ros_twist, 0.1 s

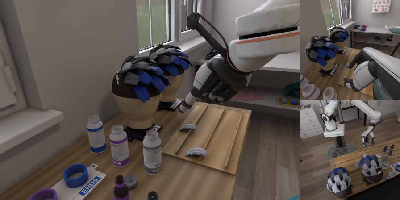R 526 472 211, 55 16 -82, 28 -96 0, 26, tips 21 33 176, 21 100 178, 9 62 105, -14 57 94, -30 55 85. Base. Camera 223 917 449, 66 -64 -39, -71 -70 -4

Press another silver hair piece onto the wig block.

twist: {linear: {x: -0.007, y: 0.003, z: 0.002}, angular: {x: 0.00, y: 0.00, z: 0.00}}
gripper: {position: 0.026}
thumb: {thumb_x: 0.000, thumb_y: 0.000, thumb_z: 0.000}
index: {index_x: 0.000, index_y: 0.000, index_z: 0.000}
middle: {middle_x: 0.000, middle_y: 0.000, middle_z: 0.000}
ring: {ring_x: 0.000, ring_y: 0.000, ring_z: 0.000}
little: {little_x: 0.000, little_y: 0.000, little_z: 0.000}
cmd_vel: {linear: {x: -0.087, y: -0.087}, angular: {z: 0.00}}
